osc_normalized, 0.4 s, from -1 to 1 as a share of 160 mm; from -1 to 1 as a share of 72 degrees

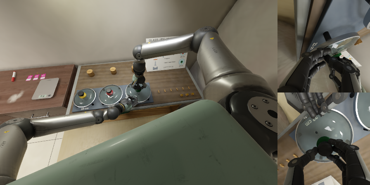R 502 -187 116, 1 1 -100, 72 69 2, 35, tips 0 -23 144, 23 21 146, 0 30 147, -23 14 144. L 428 -115 78, 41 -71 -57, 89 18 42, 0, tips 0 10 141, 23 10 139, 0 -5 146, -23 1 145. Base. Camera 114 -25 738, 47 -20 -86, -38 -92 0

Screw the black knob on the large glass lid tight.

[-0.010, 0.011, 0.000, 0.007, 0.004, -0.543, 0.67, 0.000, -0.021, 0.011, 0.000, 0.000, 0.000, 0.000, 0.000, 0.000, 0.000, 0.006, -0.002, -0.002, -0.002, 0.002, 0.000, 0.000, 0.000, 1.00, 0.000, -0.121, -0.062, 0.000, 0.051, -0.029, 0.000, 0.070, -0.036, 0.000, 0.062, -0.033, 0.000, 0.000, 0.000]
